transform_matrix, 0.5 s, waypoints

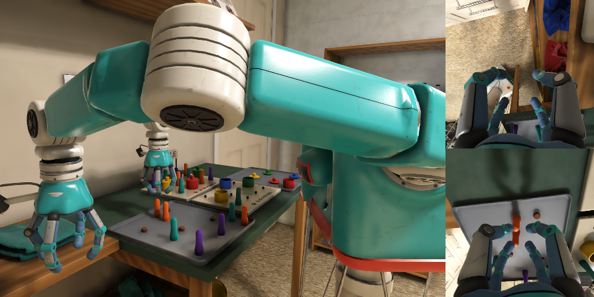R 547 -176 88, 0 0 -100, -98 -21 0, 31, tips 0 -23 123, 23 0 123, 0 22 123, -22 0 123. L 576 244 111, 0 1 -100, 99 13 0, 60, tips 0 37 123, 37 0 123, 0 -37 123, -37 0 123. Base. Camera 289 676 363, 8 -98 -16, -100 -8 1
right matrix: 0.214 -0.977 0.001 0.547 -0.977 -0.214 0.000 -0.176 0.000 -0.001 -1.000 0.088; gripper: 0.031; thumb: 0.000 -0.023 0.123; index: 0.023 0.000 0.123; middle: 0.000 0.022 0.123; ring: -0.022 0.000 0.123
left matrix: -0.132 0.991 0.004 0.576 0.991 0.132 0.005 0.244 0.004 0.005 -1.000 0.111; gripper: 0.060; thumb: 0.000 0.037 0.123; index: 0.037 0.000 0.123; middle: 0.000 -0.037 0.123; ring: -0.037 0.000 0.123
base: 0.000 0.000 0.000

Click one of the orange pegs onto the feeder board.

right matrix: 0.217 -0.976 0.006 0.553 -0.976 -0.217 -0.002 -0.169 0.003 -0.005 -1.000 0.083; gripper: 0.032
left matrix: -0.132 0.991 0.004 0.575 0.991 0.132 0.005 0.244 0.004 0.004 -1.000 0.112
